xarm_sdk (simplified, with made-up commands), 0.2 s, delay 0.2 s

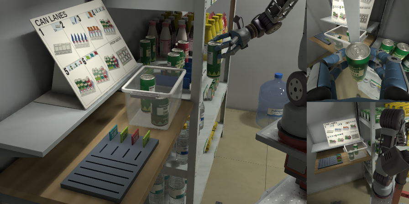R 352 -384 213, 82 -42 -39, -46 -89 -1, 49, tips 18 -32 146, 18 33 146, -18 33 146, -18 -32 146. Base. Camera 1387 407 600, -59 -68 -44, -75 66 -1
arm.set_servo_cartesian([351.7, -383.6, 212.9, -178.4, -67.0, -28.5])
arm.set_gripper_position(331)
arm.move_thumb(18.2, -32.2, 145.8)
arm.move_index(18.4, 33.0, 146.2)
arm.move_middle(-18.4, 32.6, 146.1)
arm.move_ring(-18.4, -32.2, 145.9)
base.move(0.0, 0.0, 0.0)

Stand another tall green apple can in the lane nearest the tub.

arm.set_servo_cartesian([341.4, -471.2, 168.5, -180.1, -68.8, -30.8])
arm.set_gripper_position(234)
arm.move_thumb(18.2, -8.1, 138.2)
arm.move_index(18.4, -1.5, 133.6)
arm.move_middle(-18.4, -1.0, 134.3)
arm.move_ring(-18.4, 1.3, 134.2)
base.move(-0.1, 0.1, 0.0)
